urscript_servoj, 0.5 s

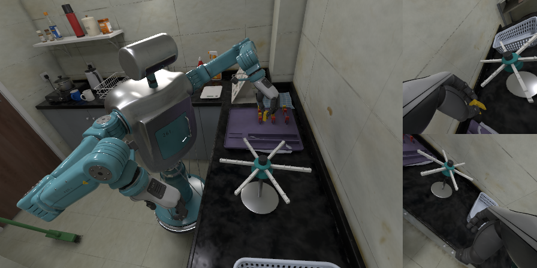R joints 101 61 -60 102 93 -97 13, 489 -309 312, -24 -9 -97, 84 47 -26, 52, tips 15 14 124, 21 80 125, 4 80 125. L joints 135 58 -101 120 82 -77 58, 508 235 318, 0 1 -100, -100 7 0, 10, tips 15 -33 125, 24 -58 126, 7 -58 126. Torso joints 225. Base. Camera 782 -398 766, -58 53 -62, 75 65 -14
servoj([1.7617, 1.0728, -1.0406, 1.7775, 1.6295, -1.6983, 0.2215]) # right
rq_move(117) # right
set_thumb([0.015, 0.014, 0.124]) # right
set_index([0.021, 0.080, 0.125]) # right
set_middle([0.004, 0.080, 0.125]) # right
servoj([2.3512, 1.0158, -1.7696, 2.0863, 1.4292, -1.3405, 1.0200]) # left
rq_move(229) # left
set_thumb([0.015, -0.033, 0.125]) # left
set_index([0.024, -0.058, 0.126]) # left
set_middle([0.007, -0.058, 0.126]) # left
set_torso([0.225])
set_base([0.000, 0.000, 0.0000])

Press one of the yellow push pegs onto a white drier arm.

servoj([1.7622, 1.0730, -1.0400, 1.7781, 1.6305, -1.6986, 0.2224]) # right
servoj([2.2220, 0.7451, -1.7081, 1.9431, 1.5216, -1.1068, 0.7406]) # left
rq_move(255) # left
set_thumb([0.015, -0.041, 0.122]) # left
set_index([0.023, -0.055, 0.125]) # left
set_middle([0.006, -0.054, 0.124]) # left
set_base([0.000, 0.000, 0.0002])
